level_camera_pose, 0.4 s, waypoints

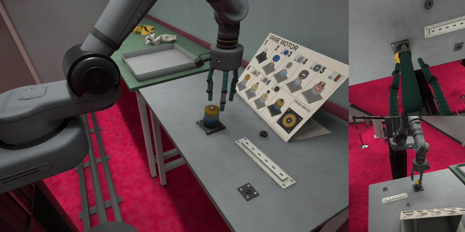R 152 406 623, 0 100 0, 81 0 -59, 72. Base. Camera 535, -3 60 80, 100 5 0
R538601406500600500581500441072 B500500500

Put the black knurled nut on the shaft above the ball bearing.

R573615391500600500581500441072
